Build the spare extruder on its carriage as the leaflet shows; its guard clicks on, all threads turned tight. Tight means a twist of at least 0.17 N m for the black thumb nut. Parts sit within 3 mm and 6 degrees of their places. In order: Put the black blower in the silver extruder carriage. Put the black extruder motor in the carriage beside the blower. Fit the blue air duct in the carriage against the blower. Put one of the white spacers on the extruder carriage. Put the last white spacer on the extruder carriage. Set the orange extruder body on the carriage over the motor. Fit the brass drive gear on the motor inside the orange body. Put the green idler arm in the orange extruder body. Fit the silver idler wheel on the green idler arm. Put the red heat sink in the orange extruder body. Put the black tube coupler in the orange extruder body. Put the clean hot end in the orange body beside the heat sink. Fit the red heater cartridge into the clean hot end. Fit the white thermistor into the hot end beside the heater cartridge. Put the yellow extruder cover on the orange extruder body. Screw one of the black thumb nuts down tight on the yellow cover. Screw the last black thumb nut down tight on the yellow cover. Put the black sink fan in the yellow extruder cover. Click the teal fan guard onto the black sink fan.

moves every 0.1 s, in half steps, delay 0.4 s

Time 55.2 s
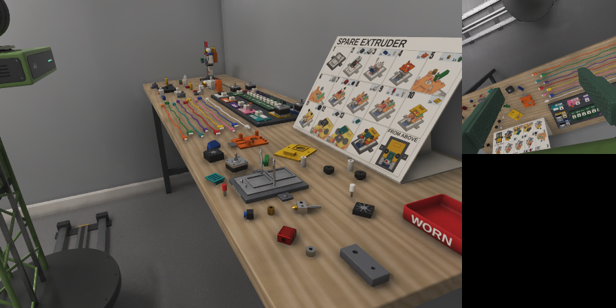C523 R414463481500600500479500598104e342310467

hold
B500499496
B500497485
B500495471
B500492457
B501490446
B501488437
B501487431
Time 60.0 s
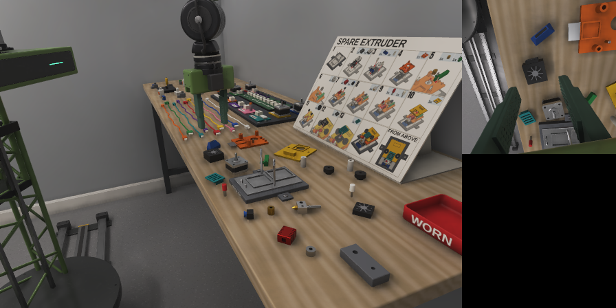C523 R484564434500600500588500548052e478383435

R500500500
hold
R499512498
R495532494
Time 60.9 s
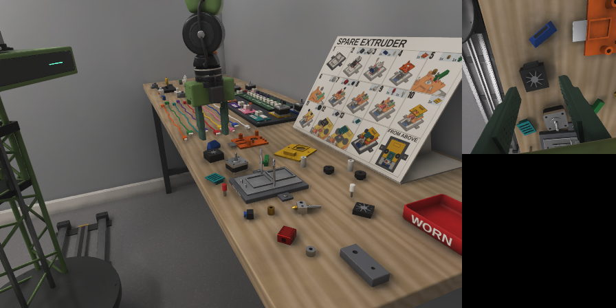C523 R483571434500600500588500547052e484392433

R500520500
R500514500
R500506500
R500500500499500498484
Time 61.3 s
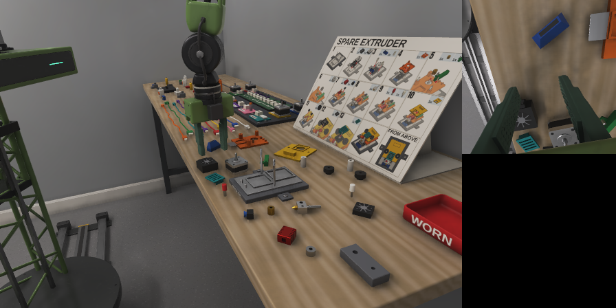C523 R482580432500600500588500547052e489401432

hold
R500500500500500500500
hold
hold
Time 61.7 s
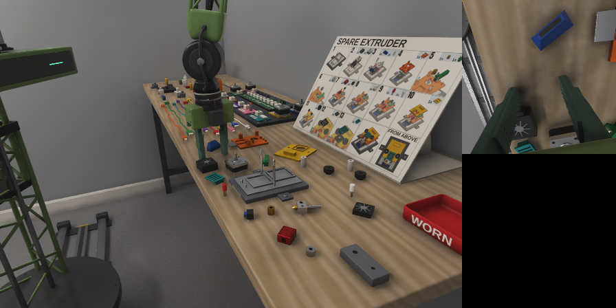C523 R482582432500600500588500547052e491404431

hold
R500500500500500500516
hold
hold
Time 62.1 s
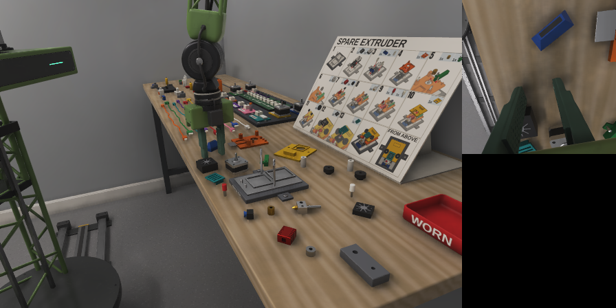C523 R482582432500600500588500547036e491404432

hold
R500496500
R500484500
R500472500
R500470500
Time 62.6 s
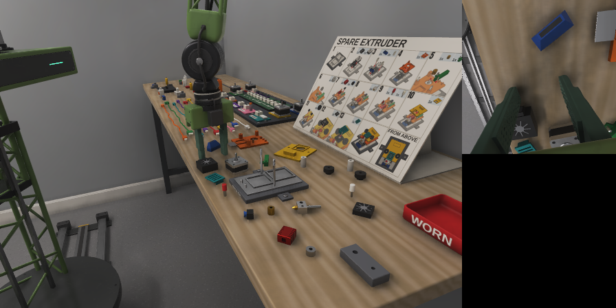C523 R482582432500600500588500547052e491404432

R500478500
hold
R500502500
R500506500
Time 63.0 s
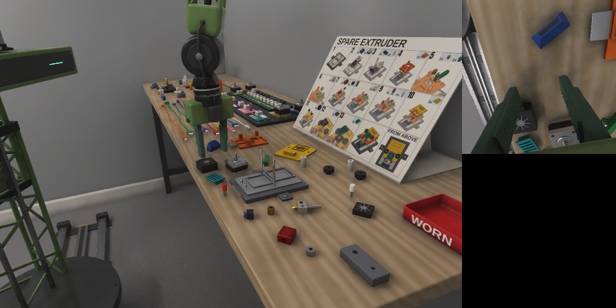C523 R482579432501600500588500547052e489400432

hold
hold
R500498497
R496490485
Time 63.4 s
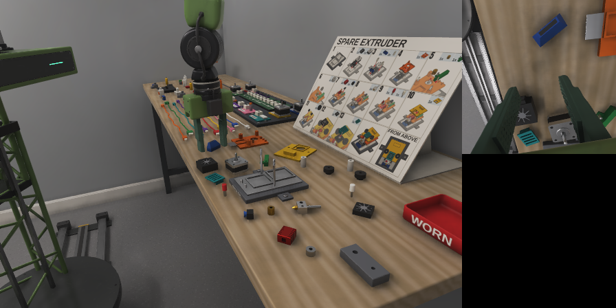C523 R482577432500600500588500547052e487398432

R493484468500502500500
R489490447
R486500437500502500500
R489508447500502500500
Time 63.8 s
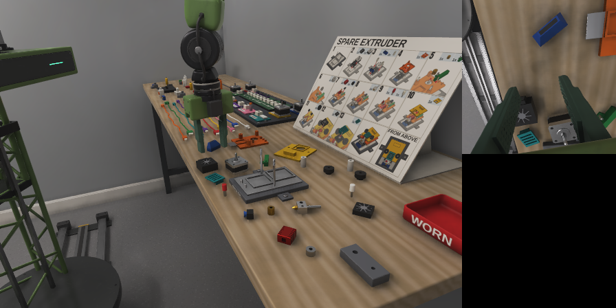C523 R482577432500600500588500547052e488398432

R494514469500502500500
R499512488
R499504496
hold
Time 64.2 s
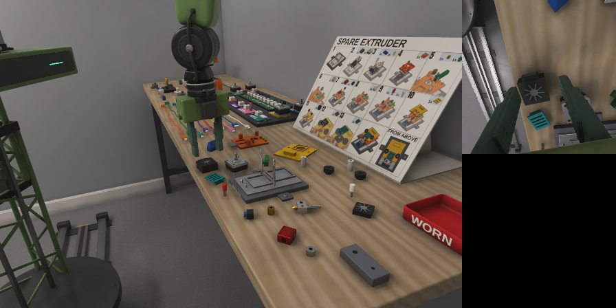C523 R479575420500600500589500546052e485396421

hold
R500512500
R500524500
R500528500
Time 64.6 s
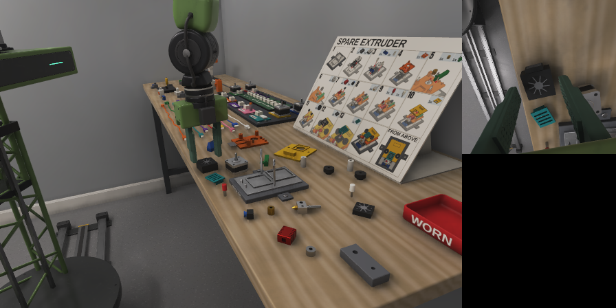C523 R479577417500600500589500546052e486398416

R500522500
R500512500
R500504500
hold
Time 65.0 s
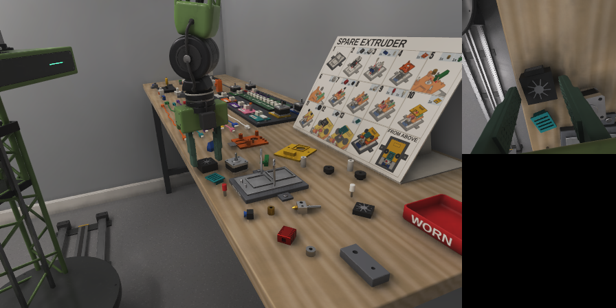C523 R479580417500600500589500545052e487401416

R498498501500500500484
R500500500
hold
hold
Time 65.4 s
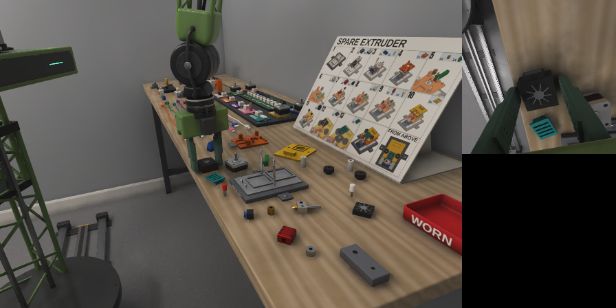C523 R479583417500600500589500545052e489404416

hold
hold
R500500500500500500496
hold
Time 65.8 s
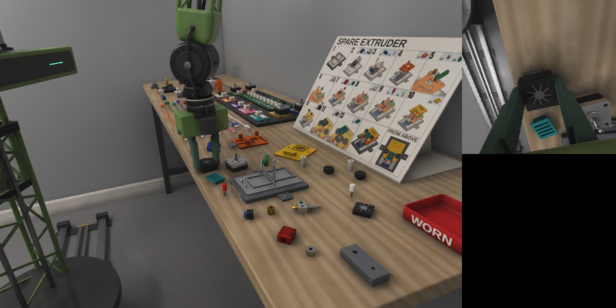C523 R479582417500600500589500545039e489404416

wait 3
R505482496500494500500
R511462489500482500500
R527448476500462500500
R538446468500446497500
R530460474500456497500
R518478484499476498500
R513490490500484500500
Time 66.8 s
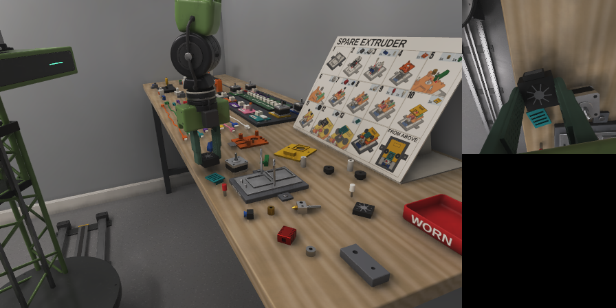C523 R481577416500600500584500554039e486400415

R511490491500486500500
R511488489500486500500
R513490490500486500500
R511490491499486498500
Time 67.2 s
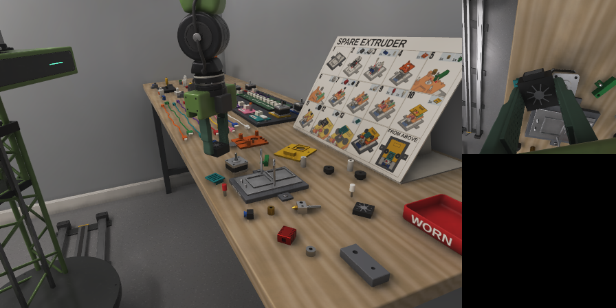C523 R487570411502600500565499576039e480391412

R509490493500486497500
R509490493500486500500
R511492491500486500500
R509494493502490499500
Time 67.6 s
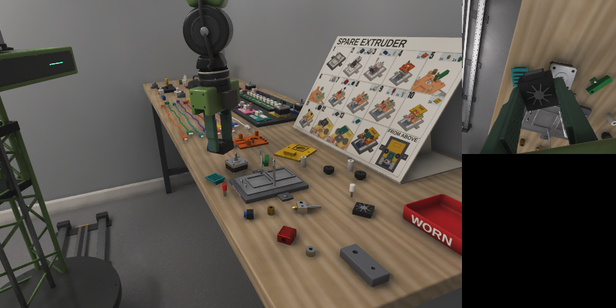C523 R489567408502600500557499582039e479389411

R503496495502496499500
hold
hold
hold
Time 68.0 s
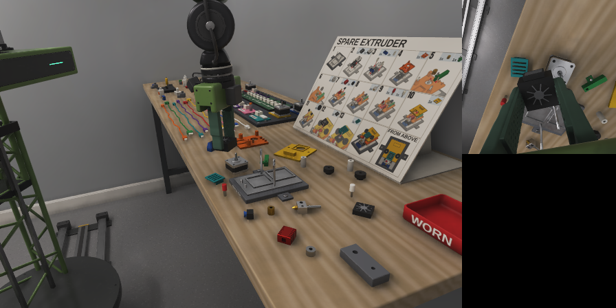C523 R491565407503600500547499588039e477387410

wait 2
R507496492498490501500
R512494483498482501500
R514494482498480501500
R514494482498480501500
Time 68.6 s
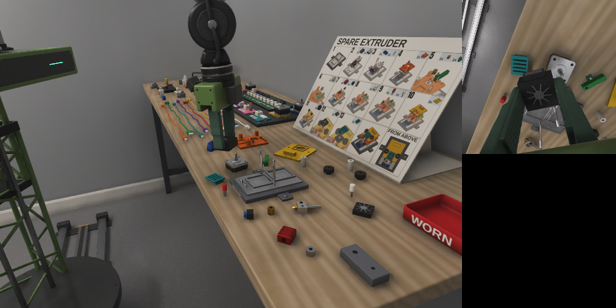C523 R492565406503600500547499588039e477387409

R518490481498476501500
R520488477498472501500
R521488476500470503500
R521488476500470503500
